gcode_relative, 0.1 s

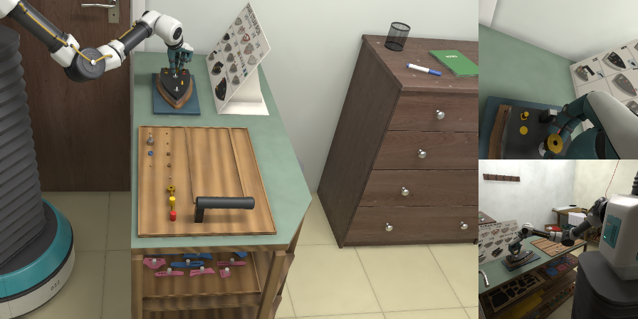R 536 -451 89, 0 0 -100, 99 11 0, 17, tips 15 29 124, 24 61 126, 6 61 125, -10 43 56, -22 42 51. Base. Camera -881 -1300 979, 74 28 -61, 45 -88 13

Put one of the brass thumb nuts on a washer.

G91 G1 X-0.1 Y0.2 Z-2.0 A0.0 B0.0 C0.0 S2.4
